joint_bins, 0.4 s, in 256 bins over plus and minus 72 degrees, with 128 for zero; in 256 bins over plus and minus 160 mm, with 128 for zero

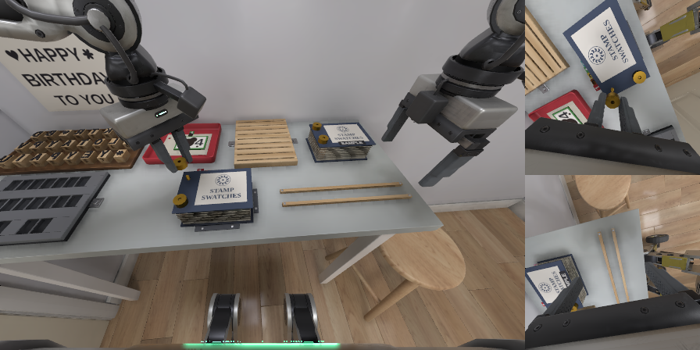R joints 125 65 -110 119 -71 94 -42, 361 -270 122, 0 0 -100, -100 -7 0, 110. L joints 132 42 -120 120 -63 77 117, 361 160 109, 1 0 -100, -78 63 -1, 24. Torso joints 251. Base. Head 0 49. Camera 118 0 342, 66 0 -75, 0 -100 0

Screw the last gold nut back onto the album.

128 128 128 128 128 128 128 255 123 128 125 130 122 123 130 29 128 128 128 128 128 128
